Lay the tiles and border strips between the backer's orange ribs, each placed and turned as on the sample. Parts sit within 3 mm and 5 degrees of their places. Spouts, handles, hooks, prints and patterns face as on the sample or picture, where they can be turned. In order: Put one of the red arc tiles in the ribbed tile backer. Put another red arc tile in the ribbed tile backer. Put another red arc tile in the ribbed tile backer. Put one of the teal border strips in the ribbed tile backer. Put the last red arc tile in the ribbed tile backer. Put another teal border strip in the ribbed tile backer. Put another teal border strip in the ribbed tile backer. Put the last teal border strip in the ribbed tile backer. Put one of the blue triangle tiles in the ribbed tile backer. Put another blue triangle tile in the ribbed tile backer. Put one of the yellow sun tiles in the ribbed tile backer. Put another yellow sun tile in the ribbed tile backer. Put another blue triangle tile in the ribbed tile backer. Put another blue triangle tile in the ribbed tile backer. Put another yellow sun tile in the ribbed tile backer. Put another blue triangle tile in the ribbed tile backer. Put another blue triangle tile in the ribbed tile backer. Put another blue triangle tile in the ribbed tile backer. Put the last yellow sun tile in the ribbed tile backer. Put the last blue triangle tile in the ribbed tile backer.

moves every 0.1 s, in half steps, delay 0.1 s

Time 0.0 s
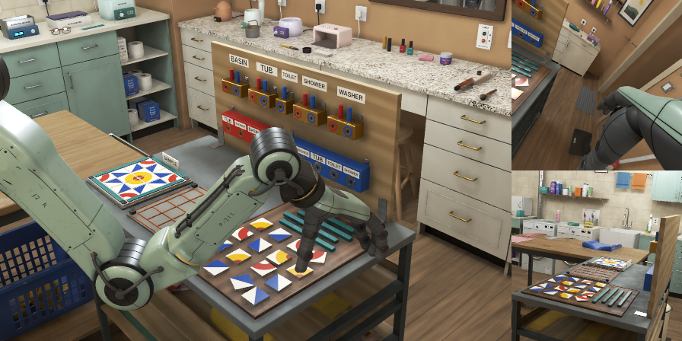C527 R530656468500600500592500540115t519487648i527625649m505626650r484626645e439654457

hold
Rm500498500
Ri497500500m500477498r500488501
Ri495500500m501448482r500451492
Ri493500499m502435455r502429465
Rm502451449r503438437
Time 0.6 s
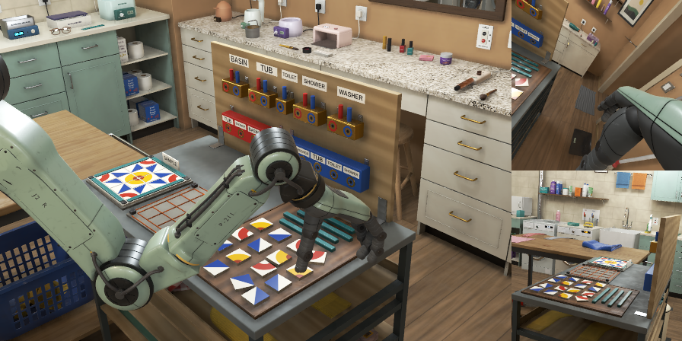C527 R530656468500600500592500540100t519487648i524625649m506588641r483594644e439654457

Rm502478463r503470443
hold
Rm501498492r500500491
Rm500500494r500500498
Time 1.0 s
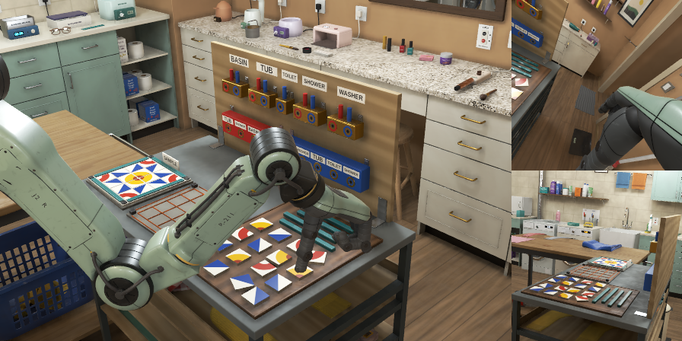C527 R530656468500600500592500540080t520487647i520621650m508553595r486548581e439654457

B500500505
B500500516
B500500526
R500500503 B500500528
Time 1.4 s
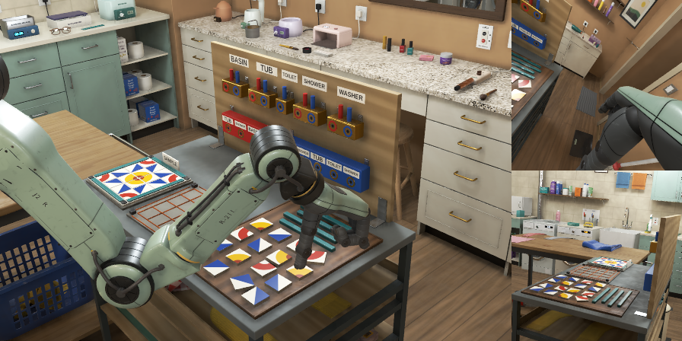C527 R529656473500600500590500543081t520487647i520621650m508553590r486548580e439654458

B500500518
B504500506
B515500499
B530500498
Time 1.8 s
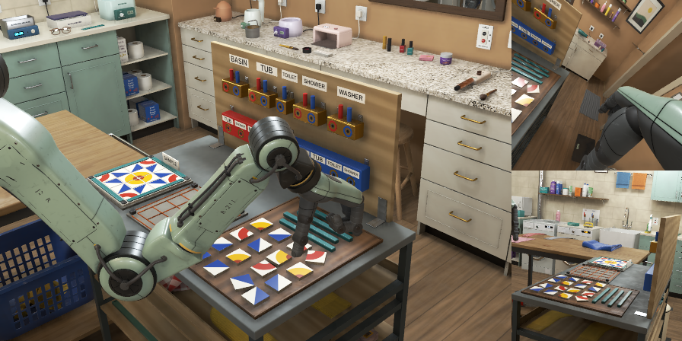C527 R529655481500600500588500547081t520487647i520621650m508553590r486548580e439654462

B541500499
B547500499
B547500499
B542500499
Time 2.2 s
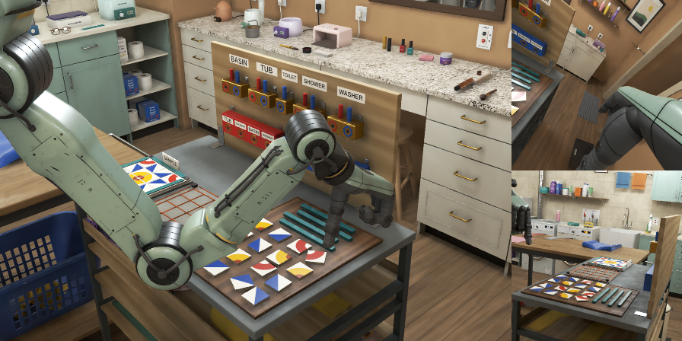C527 R546656489500600500589500546081t520487647i520621650m508553590r486548580e454654470

B531500500
B517500500
B505500502
B500500509
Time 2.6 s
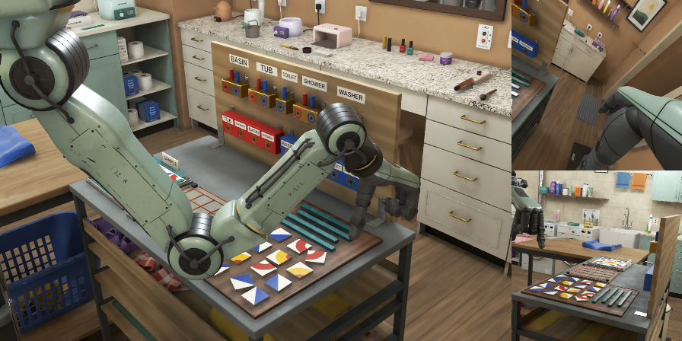C527 R557656494499600500589501546081t520487647i520621650m508553590r486548580e466654476

B499500520
B500500530
R503502505 B500500539
B500500546
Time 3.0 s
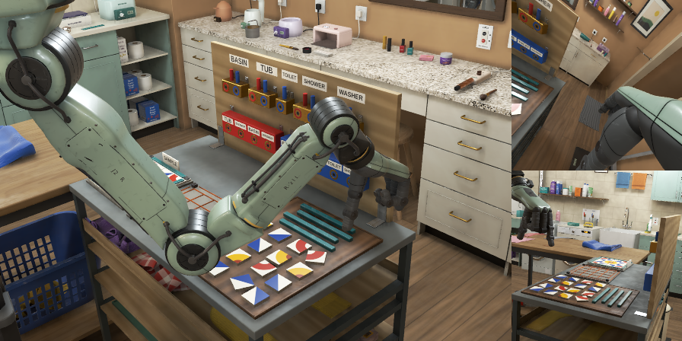C527 R553656504500600500585500552081t520487647i520621650m508553590r486548580e465654480

B500500553
R496498501 B500500558
B500500561
B500500563
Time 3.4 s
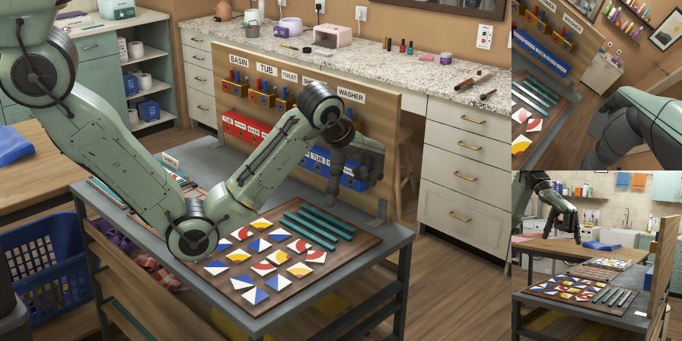C527 R545656531500600500575500566081t520487647i520621650m508553590r486548580e463654491

B500500563
B500500561
B500500558
B500500553
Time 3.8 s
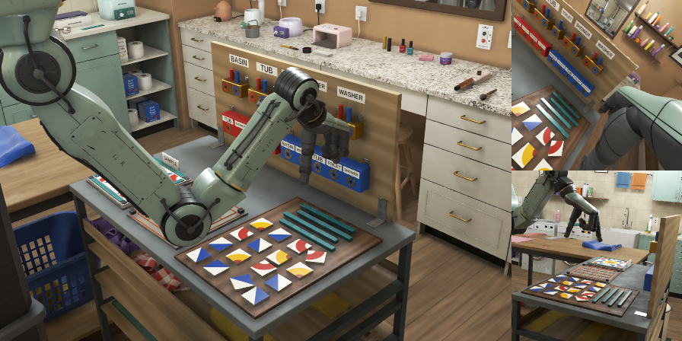C527 R530656558500600500562500579081t520487647i520621650m508553590r486548580e457654503

B500500547
R502500499 B500500539
B500500531
B500500521
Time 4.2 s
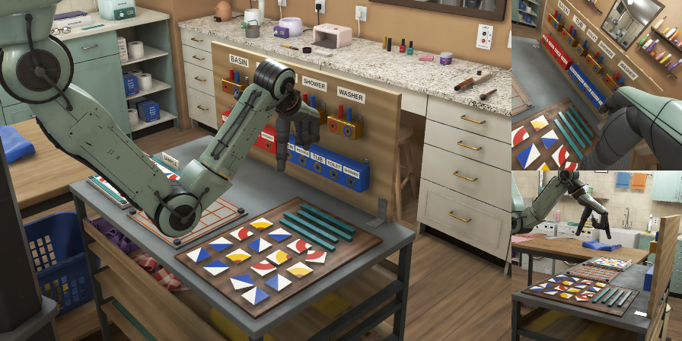C527 R517656576500600500550500586081t520487647i520621650m508553590r486548580e451654512

B500500511
R502500496
hold
R502500499
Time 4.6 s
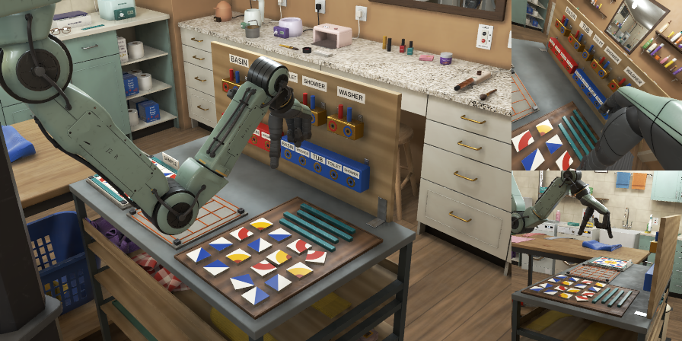C527 R514656579500600500548500588081t520487647i520621650m508553590r486548580e449654514

hold
hold
Rt500502500i500499500
Rt500505501i500496500
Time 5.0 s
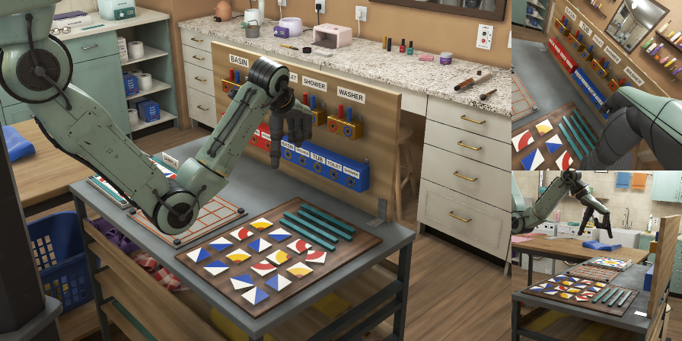C527 R514656579500600500548500588080t520487647i520621650m508553590r486548580e449654514

Rt500508501i500493500
Rt500510501i500494499
Rt500511500
Rt500511500i500495499
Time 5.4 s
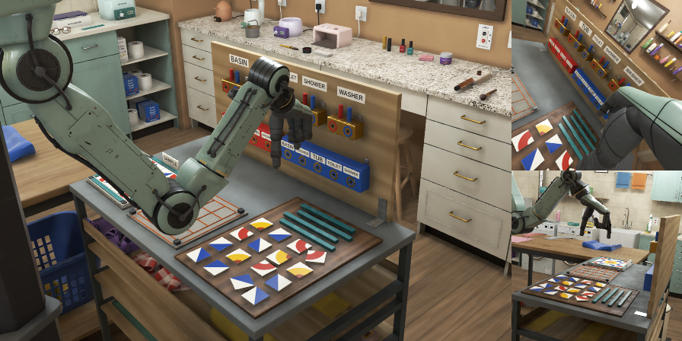C527 R514656579500600500548500588065t520497649i520610651m508553590r486548580e449654514

Rt500511500i500493500
Rt500509499i499490496
Rt500510493i500489490
Rt501511485i501490485
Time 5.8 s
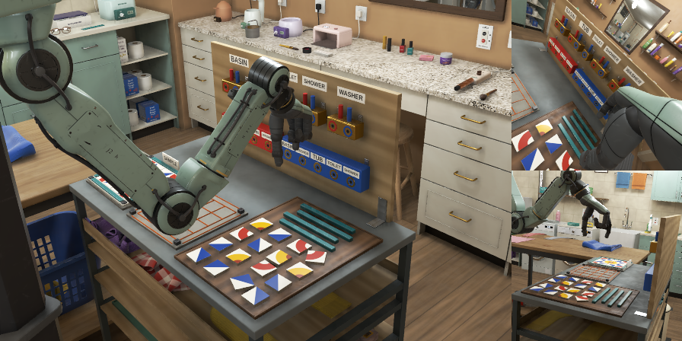C527 R514656579500600500548500588047t520510648i520600648m508553590r486548580e449654514

Rt501510483i502491484
Rt501505490i501497492
R500502500t501504493i500500499
R504516495500498500500i500499498
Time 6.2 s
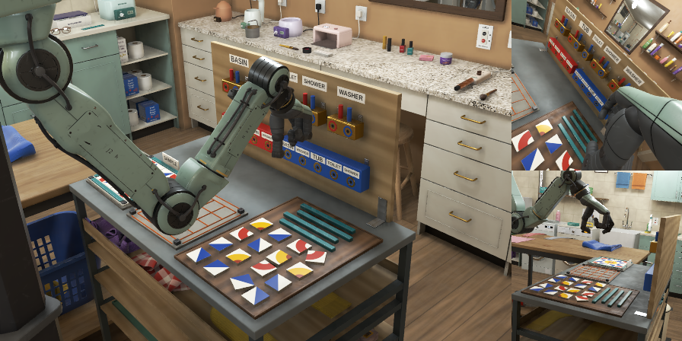C527 R514656579500600500548500588031t521521632i521590632m508553590r486548580e449654514

R507534490500496500500
R513558484500494500500
R517576478502492499500
R520586473502490499500
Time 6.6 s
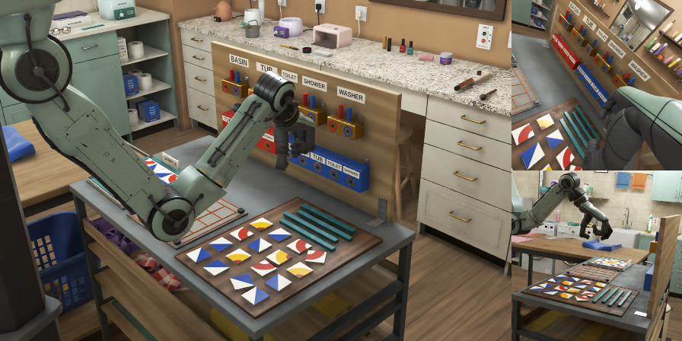C527 R516665576500600500544500590028t522524629i522589630m508553590r486548580e447656511

R521592471502488499500
R522594472502490499500
R520594473502490499500
R520592473502490499500
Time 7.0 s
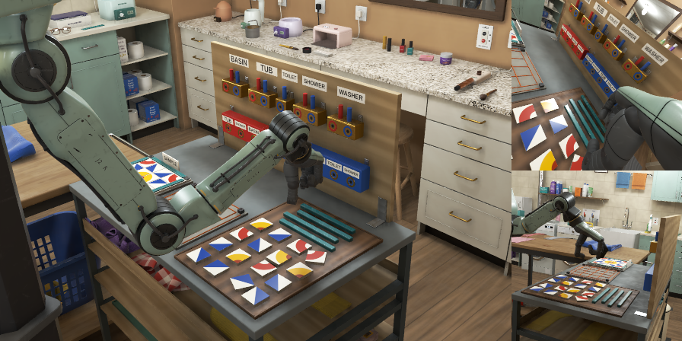C527 R521685570500600501537499593028t522524629i522589630m508553590r486548580e443660505

R522592472502490499500
R522592472500490500500
R520592473500490500500
R520580476500490497500
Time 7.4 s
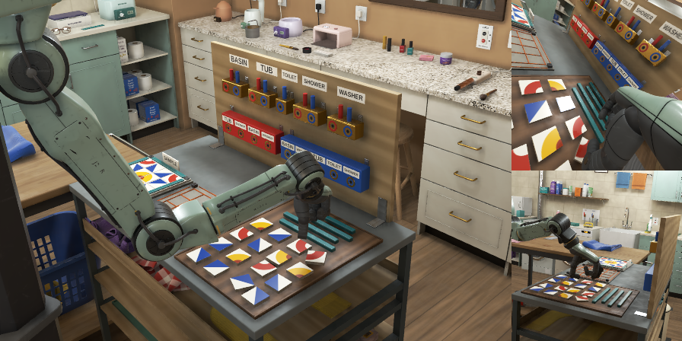C527 R525706564499600501529499596028t522524629i522589630m508553590r486548580e443661501

R517568478500492497500
R511548485502496499500
R506532491502498499500
R502520496
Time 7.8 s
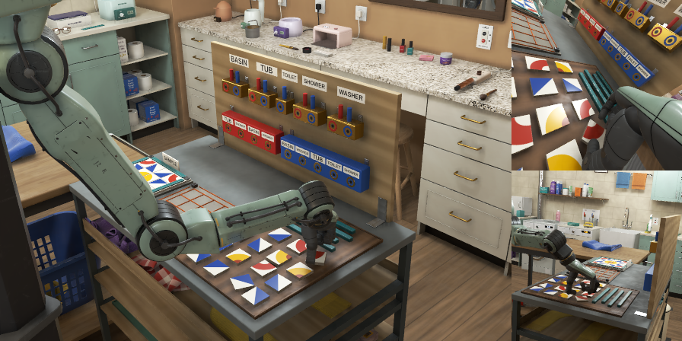C527 R529720560500600502524498597028t522524629i522589630m508553590r486548580e445660499

R499516498
R500510500
hold
hold
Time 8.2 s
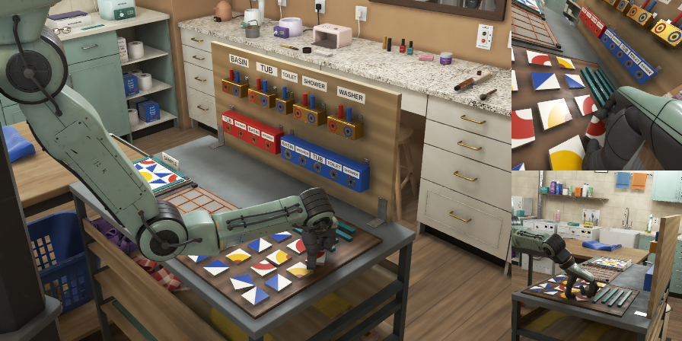C527 R529723560500600502524498597028t522524629i522589630m508553590r486548580e446660499

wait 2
R500500500t500502500i500497500
Rt500504500i500495500
R502500499t501505500
Rt500503500i500499500
R500496500t500503499i500497499m500500499r500500499
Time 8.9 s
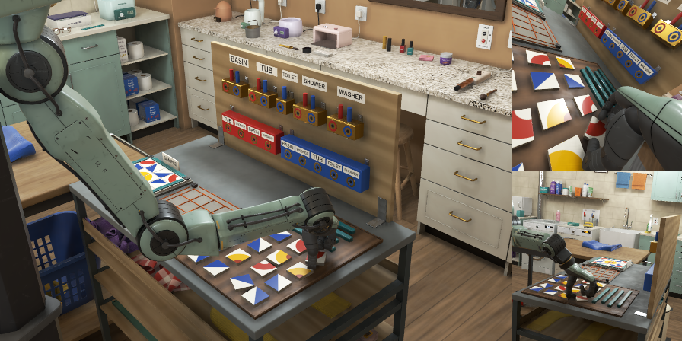C527 R529723560500600502524497597025t522525629i522586631m508553590r486548580e446660499

R500492500t500505498i501494498m500499496r500500496
R500484500t501508497i502491497
R497478502m500500496r500500496
R486474515500502500500i501491497m500500496r500500497
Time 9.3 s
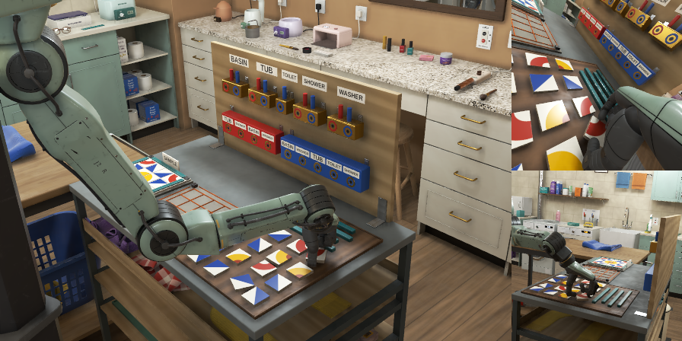C527 R529720560500600502524497597024t522526629i523587631m508552586r486548577e446660499

R472472530500504500500t500509498m500500496r500500497
R454478549500508500500m500500496r500500497
R437486564500512500500m500500496r500501497
R425492575501514502500
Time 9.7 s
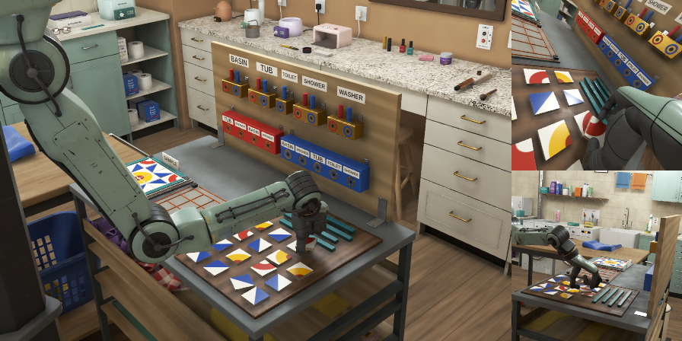C527 R521715568500600502529498596024t522526629i522586631m508552582r486549573e441662500

R423496579501516502500m500500496r500501497
R423500579501516502500
R423500579503514500500m500501497r500501497
R422500580503514500500
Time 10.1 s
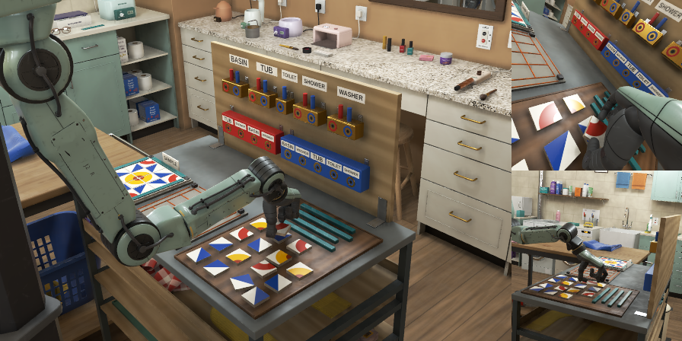C527 R505714585500600502540498592025t522526629i522586631m508552577r486550570e430665503

R422500580501514502500
R422500580501514502500m500501499r500501499
R423500579503516500500
R423500579501516502500
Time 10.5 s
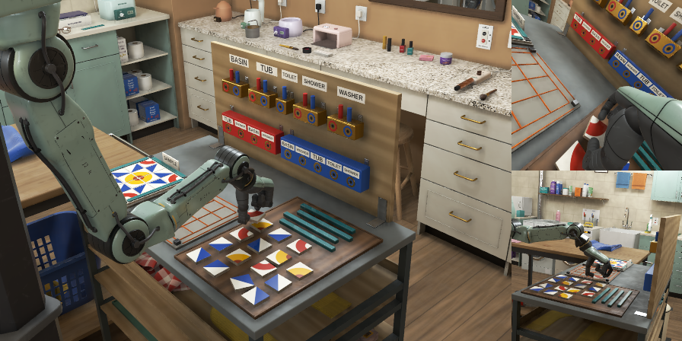C527 R488714603500600503550497587025t522526629i522586631m508554576r486551568e423665506

R423500579501514502500
R423500579503514500500
R422500580503516500500
R422498580501516502500
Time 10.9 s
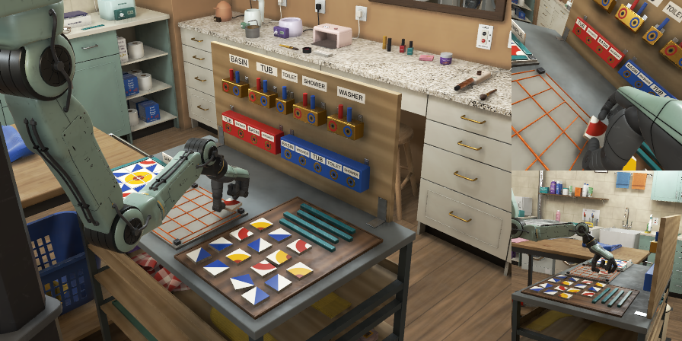C527 R471715620500600504560497580025t522526629i522586631m508554575r486551567e419664513

R423498579501514502500
R423500579501514502500
R425500577501514502500
R432504570501514502500
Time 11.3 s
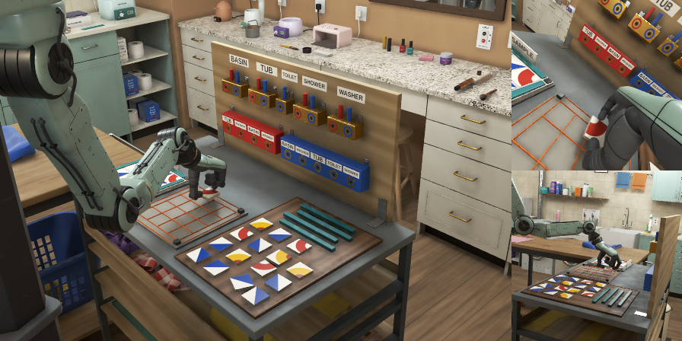C527 R454715638499600504569497573025t522526629i522586631m508554575r486551567e416660525

R443510558501512502500
R460514540501508502500
R474516526
R488514511501502502500
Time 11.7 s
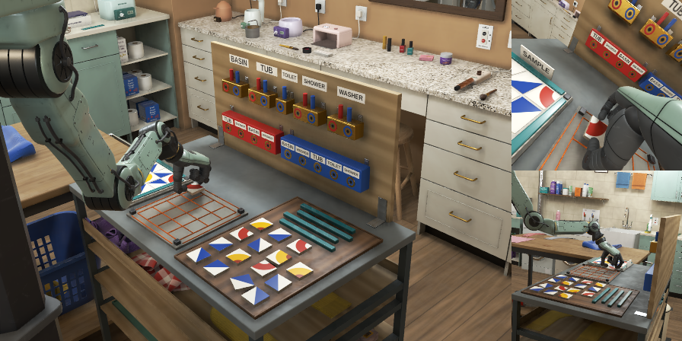C527 R442717649499600504574498567025t522526629i522586631m508554575r486551567e412655537

R498508504
R500504500
hold
hold
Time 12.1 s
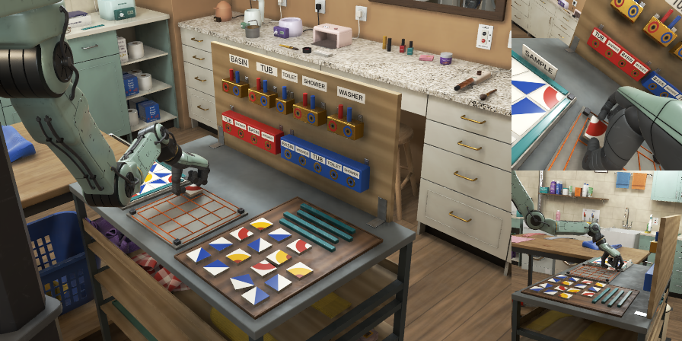C527 R441719650498600505575498566025t522526629i522586631m508554575r486551567e412653539

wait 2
R498510501497498495500
R498518501494498492500
R498514501
R498506501499500498500
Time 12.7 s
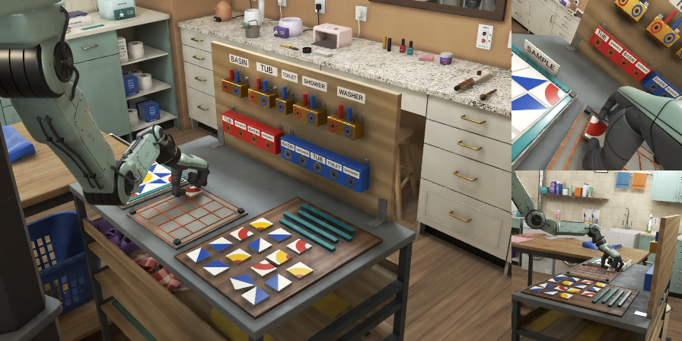C527 R441721650501600503574497567025t522526629i522586631m508554575r486551567e411653541

hold
hold
Rt500507498i501493498
R500498500t500502499i500498499
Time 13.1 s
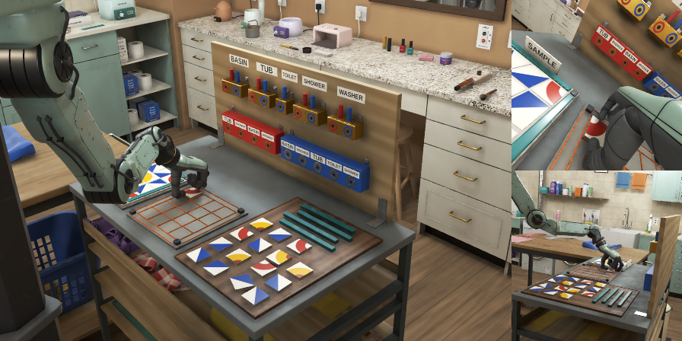C527 R441722650502600502574497567025t522526629i522586631m508554575r486551567e411652541

Rt500499500i500501500
hold
R500492500t500498500i500501500
R502486499t500497500i500503500m500499504r500499503
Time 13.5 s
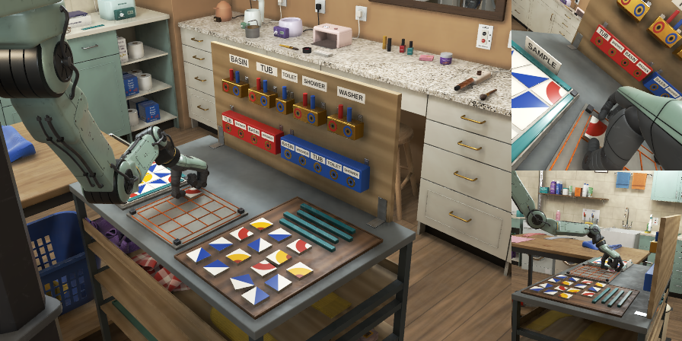C527 R441722650502600502574497567026t522525629i522587631m508554575r486551567e411652541

R508482487500506500500t500498500i500502500m500498508r500498507
R517480468500514500500m500499510r500497508
R527476449500524500500m500499509r500498508
R536478433498530501500m500500506r500499505
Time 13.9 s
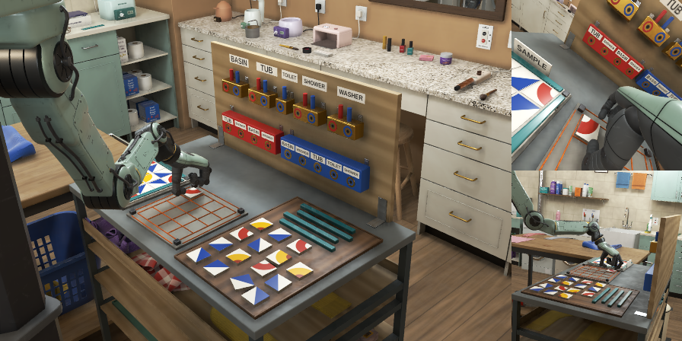C527 R444717646502600502579497561029t522523629i522589631m508552584r486549575e411654538

R540486425498534501500m500500504r500500504
R544496420499538498500
R546500419499538498500
R546502419498538501500
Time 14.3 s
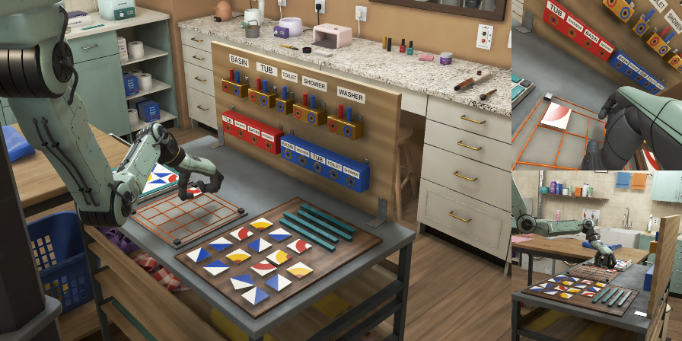C527 R453715629503600502592497539029t522523629i522589631m508552589r486548579e411659528

R544502420498538501500
R546502419497538500500
R546500419497538500500
R546500419497540500500
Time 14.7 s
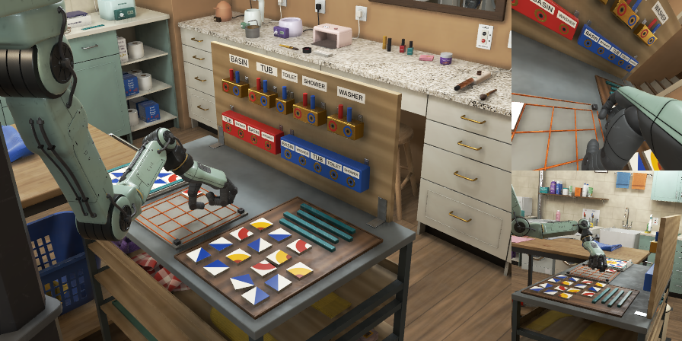C527 R463715611502600501599498511029t522523629i522589631m508552589r486548580e412663520

R543502418497540500500
R544502420499538498500
R546502419499538498500
R546500419498538501500
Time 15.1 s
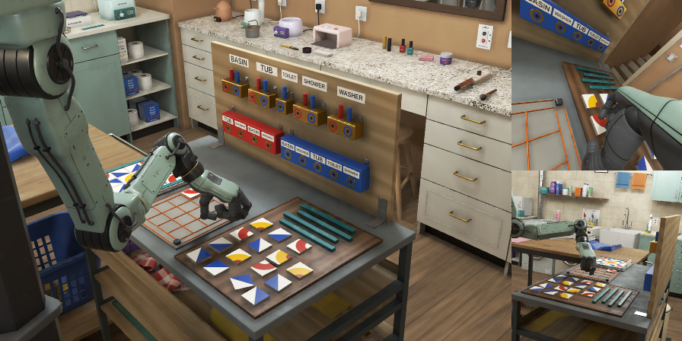C527 R472715594503600501598498482029t522523629i522589631m508552589r486548580e413665514

R546500419498538501500
R546500419497538500500
R546500419497538500500
R546500419497538500500
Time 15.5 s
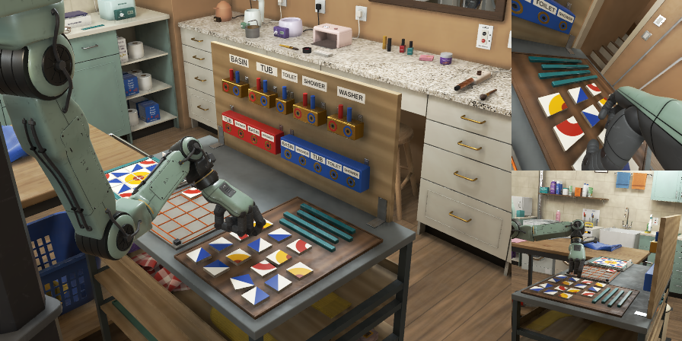C527 R482715576502600500589498455029t522523629i522589631m508552589r486548580e415666509

R544502417499538498500
R544502420499538498500
R538512429497534500500
R535522441497528500500
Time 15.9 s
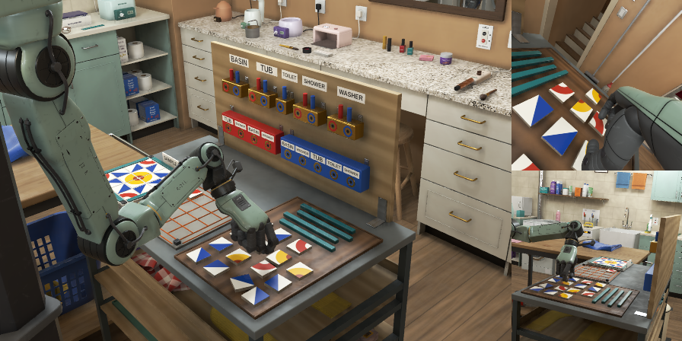C527 R491715558502600499573498431029t522523629i522589631m508552589r486548580e417666505

R524526458499520498500
R515526472499512498500
R507522485498506501500
R502516496500502500500
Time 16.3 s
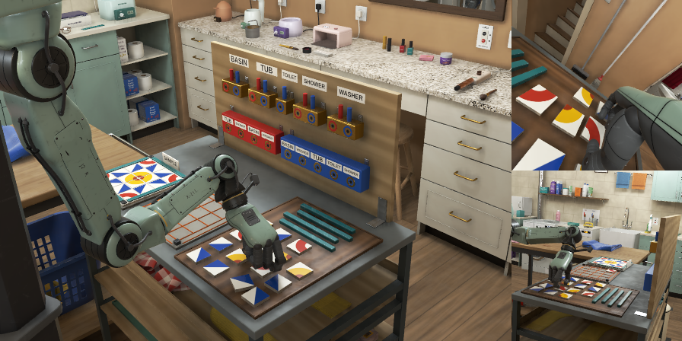C527 R496721549501600498563498422029t522523629i522589631m508552589r486548580e419666504

R501508502
R498504501
hold
R500500500
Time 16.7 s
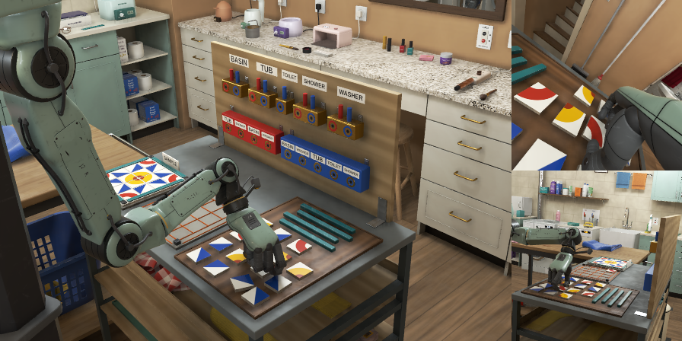C527 R496723550502600499563498422029t522523629i522589631m508552589r486548580e419666504

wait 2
R501500502t500503500i500496500
Rt500504500i500495500
R501500502i500495500
Rt500504500i501495500
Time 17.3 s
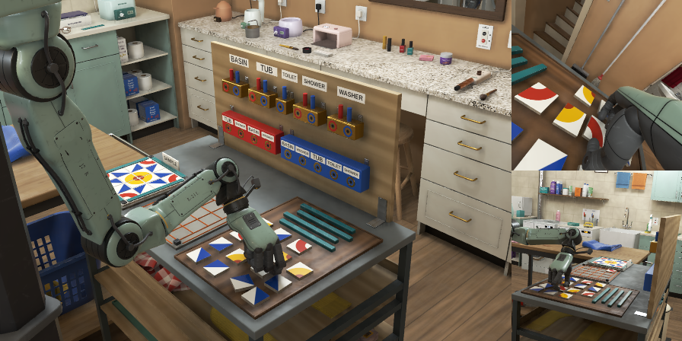C527 R496723550502600498563498422025t522525629i522586631m508552589r486548580e420666504

R500496500t500503499i500497499
R500492500t501506498i501494498m500500497r500500497
R500484500t501509497i501492496m500500496r500500496
R498478501
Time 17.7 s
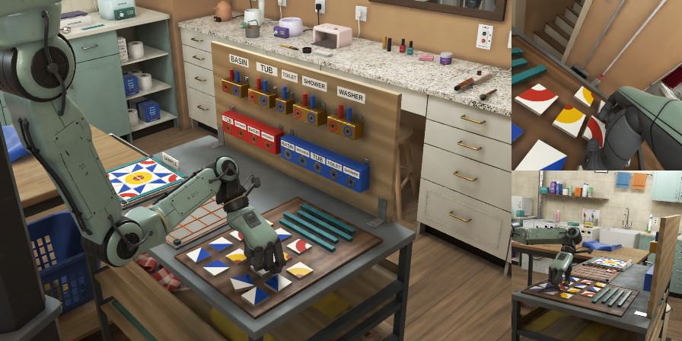C527 R496721550502600499563498422025t522525629i522586631m508552588r486548578e420666504

R487474509500494500500t500510497i501490496m500500496r500500496
R476474522500486500500m500500496
R459478536498476501500r500500497
R446486548500470500500m500500496r500501497
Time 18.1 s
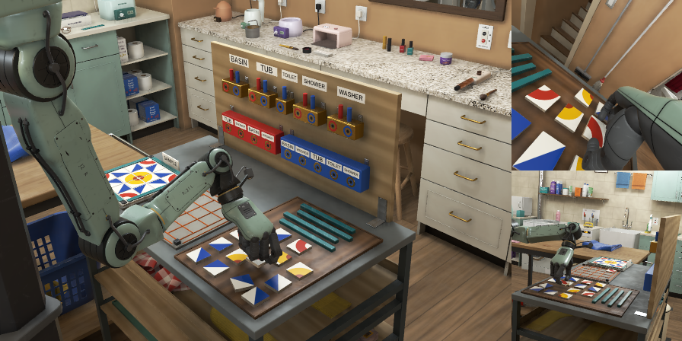C527 R493716553502600499568498427025t522525630i522586631m508552583r486548574e418667504

R436494555501466502500
R433498557501462502500m500500496r500501497
R434500559501462502500
R434500559501462502500m500501497r500501497
